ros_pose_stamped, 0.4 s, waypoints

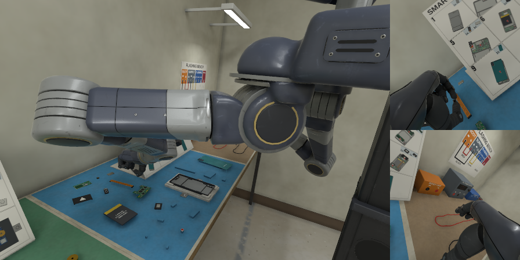R 482 -360 121, 32 -12 -94, 82 -46 34, 96, tips 15 -12 123, 21 106 124, 4 106 125, -13 107 122, -28 104 102. L 543 178 61, 34 -2 -94, -93 -13 -34, 1, tips 18 -34 107, 19 -56 108, 6 -44 68, -10 -41 60, -21 -41 54. Base. Camera -63 541 434, 64 -72 -28, -73 -68 8
right_pose: {position: {x: 0.4818, y: -0.3596, z: 0.1205}, orientation: {x: 0.847, y: 0.504, z: 0.108, w: 0.134}}
right_gripper: {position: 0.0960}
right_thumb: {thumb_x: 0.0149, thumb_y: -0.0120, thumb_z: 0.1231}
right_index: {index_x: 0.0211, index_y: 0.1057, index_z: 0.1242}
right_middle: {middle_x: 0.0039, middle_y: 0.1063, middle_z: 0.1253}
right_ring: {ring_x: -0.0125, ring_y: 0.1067, ring_z: 0.1216}
right_little: {little_x: -0.0282, little_y: 0.1044, little_z: 0.1022}
left_pose: {position: {x: 0.5427, y: 0.1784, z: 0.0612}, orientation: {x: -0.739, y: 0.650, z: -0.138, w: 0.108}}
left_gripper: {position: 0.0011}
left_thumb: {thumb_x: 0.0179, thumb_y: -0.0337, thumb_z: 0.1071}
left_index: {index_x: 0.0193, index_y: -0.0561, index_z: 0.1081}
left_middle: {middle_x: 0.0064, middle_y: -0.0435, middle_z: 0.0677}
left_ring: {ring_x: -0.0098, ring_y: -0.0413, ring_z: 0.0604}
left_little: {little_x: -0.0211, little_y: -0.0407, little_z: 0.0541}
base: {forward: 0.0000, left: 0.0000, turn_left: 0.000}

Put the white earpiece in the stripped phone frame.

right_pose: {position: {x: 0.4819, y: -0.3598, z: 0.1200}, orientation: {x: 0.847, y: 0.504, z: 0.108, w: 0.134}}
left_pose: {position: {x: 0.5211, y: 0.1329, z: 0.0582}, orientation: {x: -0.568, y: 0.812, z: -0.099, w: 0.091}}
left_gripper: {position: 0.0000}
left_thumb: {thumb_x: 0.0183, thumb_y: -0.0368, thumb_z: 0.1056}
left_index: {index_x: 0.0196, index_y: -0.0535, index_z: 0.1069}
left_middle: {middle_x: 0.0064, middle_y: -0.0440, middle_z: 0.0674}
left_ring: {ring_x: -0.0100, ring_y: -0.0417, ring_z: 0.0601}
left_little: {little_x: -0.0207, little_y: -0.0408, little_z: 0.0541}
base: {forward: 0.0001, left: -0.0001, turn_left: 0.000}
